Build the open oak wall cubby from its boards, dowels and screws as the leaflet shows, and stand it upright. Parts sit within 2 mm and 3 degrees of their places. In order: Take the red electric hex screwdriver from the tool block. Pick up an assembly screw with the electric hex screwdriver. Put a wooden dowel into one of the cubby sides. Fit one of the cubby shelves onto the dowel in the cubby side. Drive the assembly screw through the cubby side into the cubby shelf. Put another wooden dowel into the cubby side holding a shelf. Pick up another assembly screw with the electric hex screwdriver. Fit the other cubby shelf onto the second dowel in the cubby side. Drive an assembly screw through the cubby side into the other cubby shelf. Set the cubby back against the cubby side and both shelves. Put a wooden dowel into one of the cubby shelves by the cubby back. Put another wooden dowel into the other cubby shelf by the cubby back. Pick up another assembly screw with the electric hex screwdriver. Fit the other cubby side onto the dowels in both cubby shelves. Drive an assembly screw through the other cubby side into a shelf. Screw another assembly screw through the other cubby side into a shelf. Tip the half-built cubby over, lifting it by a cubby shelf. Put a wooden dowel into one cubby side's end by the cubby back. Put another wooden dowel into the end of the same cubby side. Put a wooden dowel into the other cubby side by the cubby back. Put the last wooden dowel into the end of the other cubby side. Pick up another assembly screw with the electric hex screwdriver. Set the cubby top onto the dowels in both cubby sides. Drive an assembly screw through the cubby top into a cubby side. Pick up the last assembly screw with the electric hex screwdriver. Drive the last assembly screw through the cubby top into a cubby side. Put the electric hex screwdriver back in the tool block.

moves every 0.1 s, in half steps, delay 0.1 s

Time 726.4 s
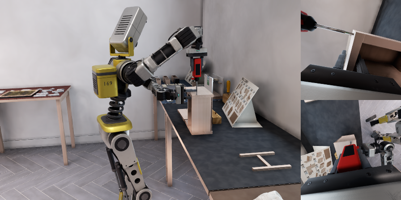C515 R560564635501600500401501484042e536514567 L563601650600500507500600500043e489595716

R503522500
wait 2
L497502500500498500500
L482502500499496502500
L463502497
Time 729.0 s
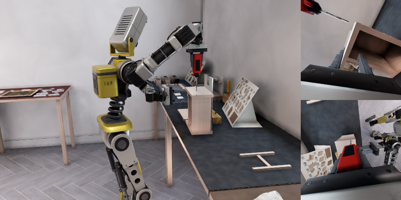C515 R560556635501600500401501485042e535512568 L546604655599500513502599485044e481603720

L481520547466490494500
L481520547466490494500
L479520548467490493500
R499498502 L479520548467490493500
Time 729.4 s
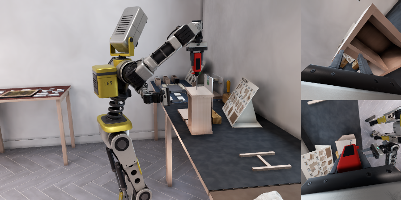C515 R560556635501600500401501485042e534512568 L541608666598500520508591459044e472606725

L479520548467492493500e461502524
L479520548467492490500e462500523
L478522547467490490500e459502520
L481520547467490490500
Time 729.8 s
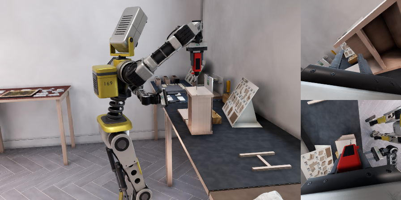C515 R560556635501600500401501485042e534512568 L537613677597500526517577438044e462607731

L481520547467490490500
L479520548467490490500
L478518547468492488500
L478520547468492488500
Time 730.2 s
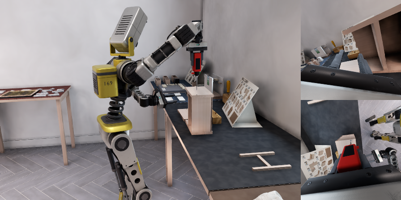C515 R560556635501600500401501485042e534512568 L532617687594500533527557423044e453607735

L479520548468490485500e469492515
L481520547468490485500e473490513
L479520546468490485500e470490514
L478520547468492485500
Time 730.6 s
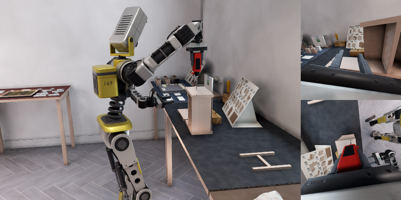C515 R560556635501600500401501485042e534512568 L528621698592500540538533413044e445605738

L479520546471492485500
L482516542472492486500
L485514532479494490500
L490510521485494493500
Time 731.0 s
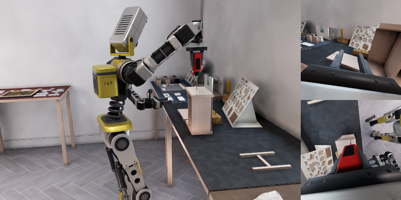C515 R560556635501600500401501485042e534512568 L523626708589500545545508411044e438603741

L494504510
hold
L500500500
hold
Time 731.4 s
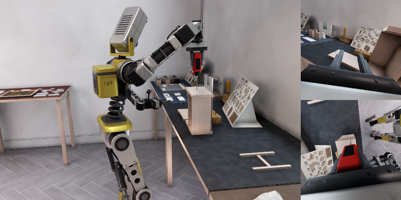C515 R560556635501600500401501485042e534512568 L522627711588500548548500412044e436602741

hold
hold
hold
L497498500
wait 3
B497500496
B487500483
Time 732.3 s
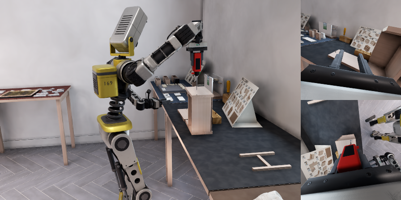C515 R560556635501600500401501485042e534512568 L522627711588500548548501412044e436602741

B473501465
R495494493 L498496496 B461502450
B454502441
R497498497 B452502439
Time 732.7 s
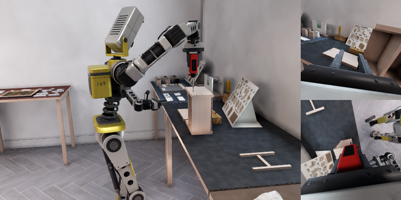C515 R551556620501600500400501494042e519512556 L520627699592500539539501408044e438602738

L500502500 B455502443
B464502454
B476501469
R505500504 L503502503 B490501485
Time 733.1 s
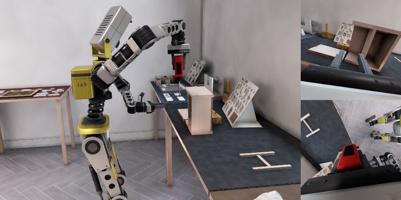C515 R529555596501600500401501511042e487512538 L513626679597499523523501403044e439602731

R505500504 L503502503 B506500488
B522500476
B532499461
B533499458
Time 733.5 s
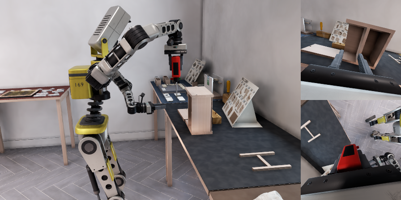C515 R528555590501600499401502517042e483511535 L517627674599500517517500401044e446602730

B525499467
B511499485
R495494503
hold
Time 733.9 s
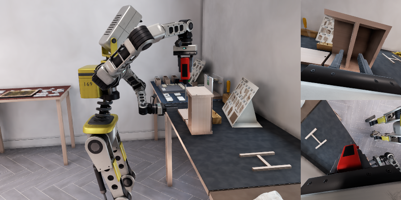C515 R538556579500600500404501527042e486512528 L534627664600500507507501400044e468602727

hold
L500500500
hold
hold
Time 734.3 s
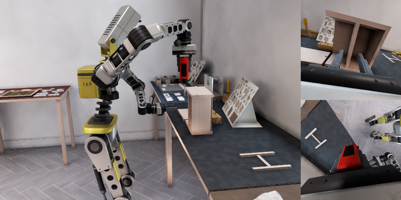C515 R537556579501600499404501526042e486512529 L533627664600500508508501400044e467602727

hold
hold
L513500500
L530500499
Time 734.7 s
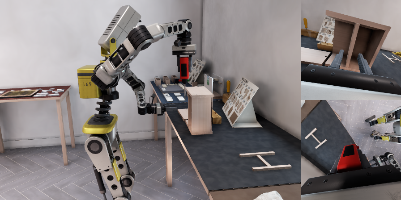C515 R537556579501600499404501526042e486512529 L533627664600500508508501400044e467602727

L547502498
L554502499
L547502498
L534502497499500502500
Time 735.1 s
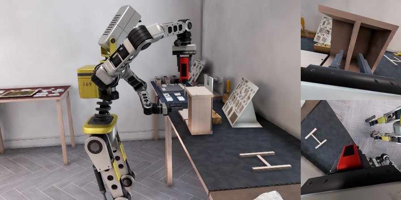C515 R537556579501600499404501526042e486512529 L543627664600500508508501400044e470602725

L517500499
hold
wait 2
L500500500
L507500501
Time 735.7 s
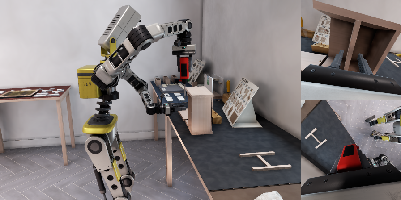C515 R537556579501600499404501526042e486512529 L546627664600500508508500400044e472602724

L519500503500502500500
L531500503498504499500e514488502
L541500504498504499500
L544500504
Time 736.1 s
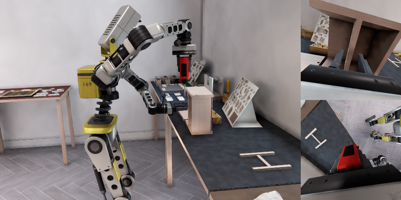C515 R537555579501600499404501526042e486512529 L550627664600500506506500400044e474601724

L540500503
L536500502
L531500501
L521498503
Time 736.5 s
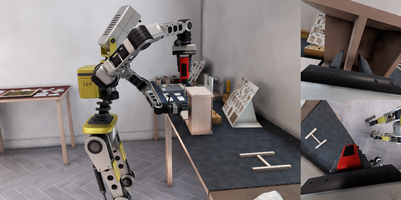C515 R537556579501600499404501526042e486512529 L560627665600500505505499400044e477601722

L509498502
L502500501
hold
L498500499501500498460
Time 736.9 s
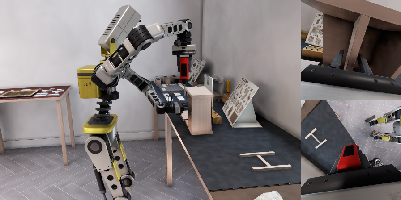C515 R537556579501600499404501526042e486512529 L562627665600500505505499400044e478600722

L498500499501500498460
L499500502502500501474
hold
hold
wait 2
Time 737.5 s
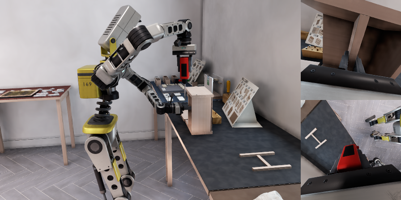C515 R537556579501600500404501526042e486512529 L562627665600499505505500400016e478601722

L501496493504502501500
L500490484511502502500
L501478469523502501500
L501470459530502502500e527494484
L502470452534502503500
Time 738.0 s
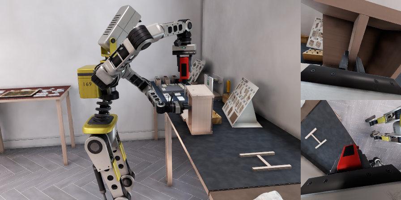C515 R537556580501600499404501526042e486512529 L562624661600499506506510401016e479601721

L503472450534502503500
L503476447534504503500
L503478447534504503500
L503482444533504502500
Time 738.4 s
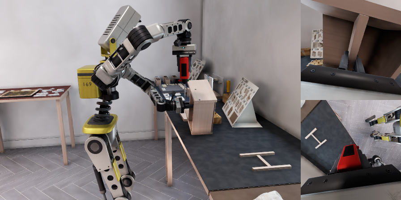C515 R537555579501600499404501526042e486512529 L563619651600500506506535406016e485601715

L502486446533502502500e531498464
L502490446533502502500e531496461
L502494446533502502500e527498460
L502498449533502502500
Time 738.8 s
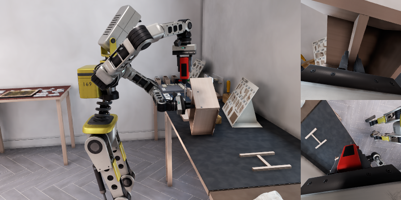C515 R537555579501600499404501526042e486511529 L564616638600499504504557418016e492601706

L502500449530500502500
L502504449530500502500
L502506452531500503500
L502510452531500503500
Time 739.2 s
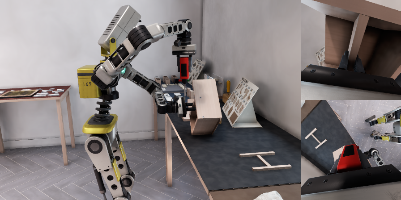C515 R537556579501600499404501526042e486511529 L564616627600499504503576435016e497602695

L502514452530500502500e518496452
L502516454530500502500
L502520457530500502500
L502522457530500502500
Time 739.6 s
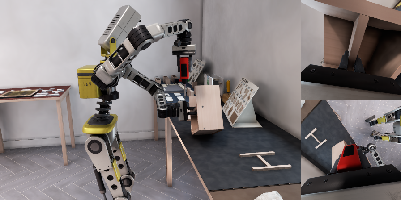C515 R537556579501600500404501526042e486511529 L565619615600499503502590456016e501601684

L503524460530498502500
L504526461527498502500
L504526461527498502500
L501524459524500502500
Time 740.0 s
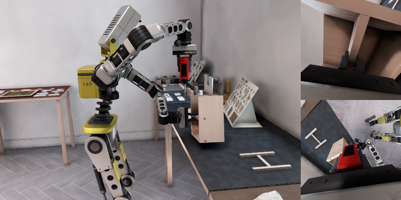C515 R537556579501600499404501526042e486512529 L565625606600500504501598482016e501602673

L500524463520500501500
L499518473514500502500
L497512482507502501500e500498476
L496504489500500500500
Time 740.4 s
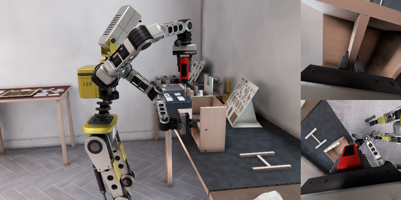C515 R537556579501600499404501526042e486511529 L566631599600500504500600499016e500603663

hold
hold
hold
L497504497500502500528
L497502500
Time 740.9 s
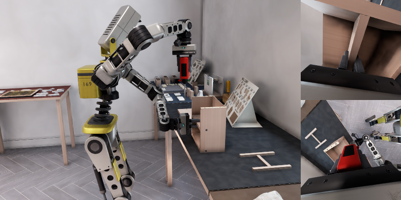C515 R537555580501600499404501526042e486512529 L566631599600500505500600500016e500603661

hold
L497500503
L486500501
L470500501
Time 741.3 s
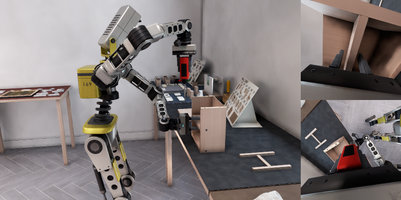C515 R537556579501600500404501526042e486512529 L565631598600500504500600500044e500603662

L453500499
L443500499
L449500498
L464500498
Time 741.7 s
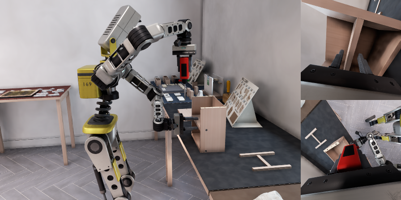C515 R537556579501600500404501526042e486512529 L556631598600500504500600500044e498605664

L482500500
L494500500
hold
hold
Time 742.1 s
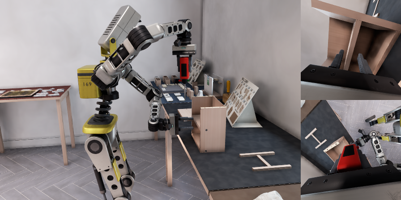C515 R537556579501600499404501526042e486512529 L551631598600500504500600500044e497607664

L493500518500498506500
L486500538500496513500e508496536
L481502565500494521500e510492562
L475502587501492527500e505492580
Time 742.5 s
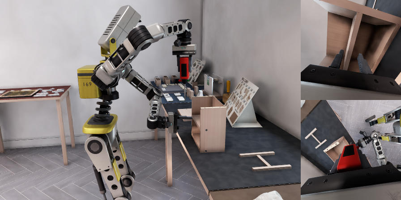C515 R537556579501600500404501526042e486512529 L549631604600507506493600500044e498606668

L479502598501490533500e501490591
L483500602500490534500e497484592
L492498601500488534500e494478590
L497496598501488535500
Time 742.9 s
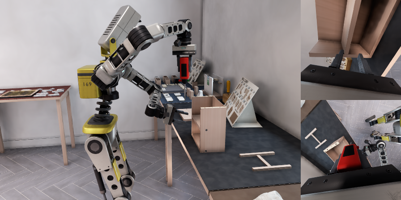C515 R537556579501600500404501526042e486512529 L544631626594531513469595499044e498604687

L500496595501490535500
L504496593501490535500
L508496592501490535500
L511496589500490534489e484456568
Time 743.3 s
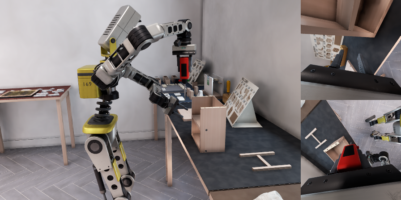C515 R537556579501600500404501526042e486512529 L545631647581555520444583496044e495597706

L511496589498490536500
L514496588500490537489
L515498587501490535500
L515498587501490535500
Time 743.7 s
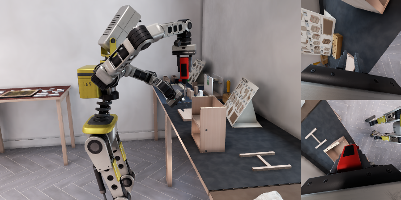C515 R537556579501600500404501526042e486512529 L548630666561575525424565491022e491588720

L515498587500490537500
L513500586498492536500
L512504587498492536500
L512504587498490536500
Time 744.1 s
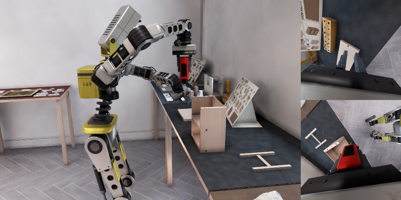C515 R537556579501600500404501526042e486512529 L551630686537589528410542485022e487581727

L511506586498490536500
L511508586500492534500
L509510584500492534500
L506512579499492531500
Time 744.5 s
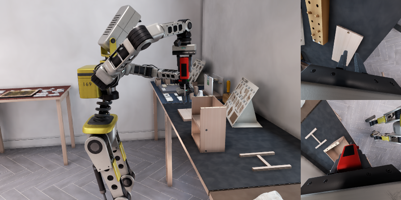C515 R537555579501600499404501526042e486512529 L554631705510595529404516479022e487577728

L503510561500494524500
L502508541501498517500
L500504521501498508500
hold
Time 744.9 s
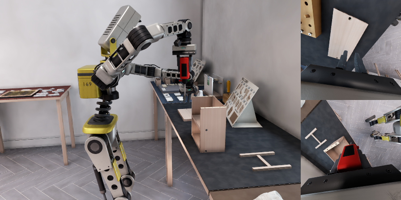C515 R537556579501600499404501526042e486512529 L554633717492596528403499475022e491576726

hold
L500500500
B501500499
B509500494
B524500485
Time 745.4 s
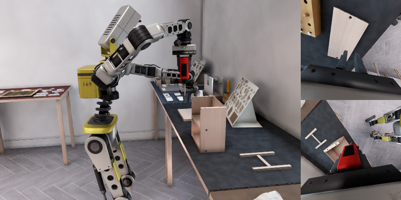C515 R537555579501600499404501527042e486512529 L555633717492596528403499475022e491576725

B539499475
L507504498 B548498469
B550498467
B545499470
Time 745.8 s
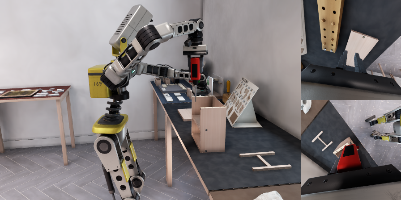C515 R551556569501600499406501534042e495512524 L580634705494596529402499482022e513576720

B534500478
R496496502 B517500489
hold
hold
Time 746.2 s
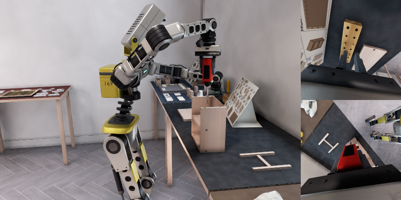C515 R561556561500600500408500539042e503512518 L598634695495595529401499488022e536576712

hold
hold
hold
hold
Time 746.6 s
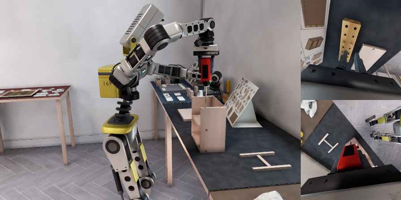C515 R560556562501600499408501539042e503512518 L597633696496596529401499488022e535576713

L500502500
L500520500
L502536501
L500542503
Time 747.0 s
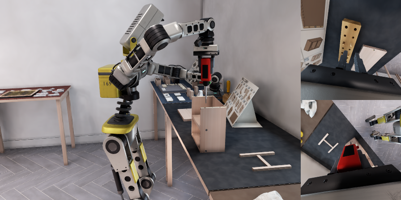C515 R560556562501600499408501539042e503512518 L597636696496596529401499488022e535577712

L499540502501502498500
L500526500
hold
hold
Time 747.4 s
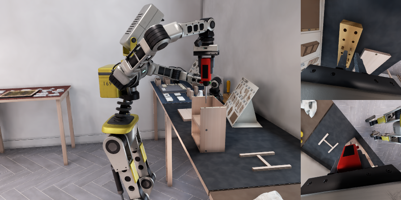C515 R560556562501600499408501539042e503512518 L597643696497595530401500489022e534580711

hold
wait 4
L499512504
L498526506498500499500
L497532503
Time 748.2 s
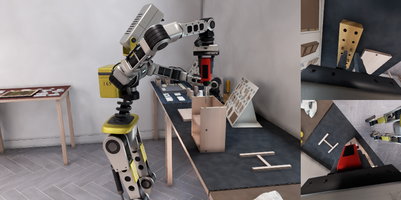C515 R560556562501600499408501539042e503512518 L597645697497595530401500489022e534581711

L499526502
L500514500
hold
L500500500
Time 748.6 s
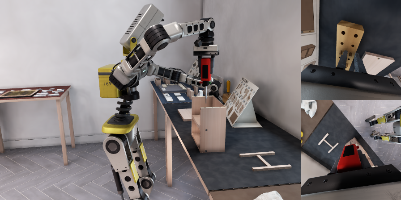C515 R560556562501600499408501539042e503512518 L596649697497596529401500489022e534583711

L500500500500498500478
hold
hold
hold
hold
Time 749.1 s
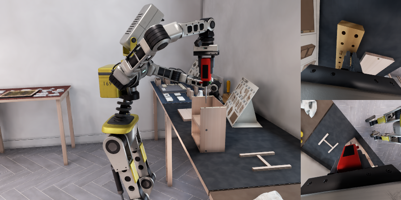C515 R560556562501600499408501539042e503512518 L597650697497596529401500488006e534583710

hold
L500482500
L498464499499502502500
L496458489497512503500
L493462478495522503500
